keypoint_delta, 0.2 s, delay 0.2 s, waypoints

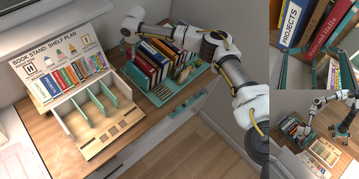R -24 856 755, -9 99 11, -76 1 -65, 47, tips 0 -30 200, 26 15 200, -26 15 200. Base. Camera 1007, 0 85 52, 100 0 0

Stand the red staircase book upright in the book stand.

R500499500465501469536500530t500528490i466480486m534480486 B500499500
